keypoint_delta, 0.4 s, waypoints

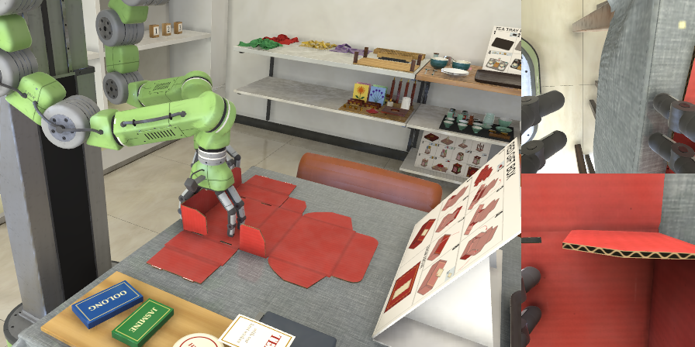R -79 535 886, 0 100 0, -90 0 43, 104, tips 18 -61 146, 18 58 147, -18 57 147, -18 -67 147. L -78 547 1136, 27 95 -13, 86 -30 -41, 69, tips 19 43 145, 18 -43 145, -18 -43 145, -18 43 146. Base. Camera 551, 3 42 91, 100 -6 0

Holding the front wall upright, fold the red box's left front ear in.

R502511498494506503486493507t500501501i500502500m500503500r500501500 L569479459444534527444488527m500500500r500500500 B500500500
